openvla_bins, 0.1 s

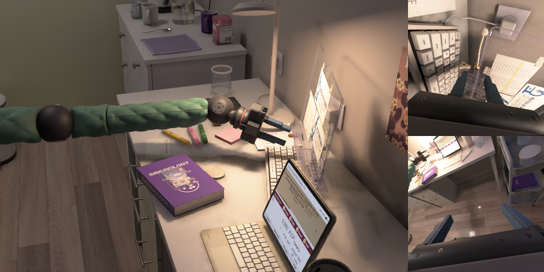R -513 349 659, 62 36 70, 37 65 -66, 110. L 239 -2 1565, 92 37 -13, 26 -82 -51, 38. Camera 860, 0 -87 -48

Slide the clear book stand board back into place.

127 128 128 128 128 128 255 133 129 127 127 130 124 88
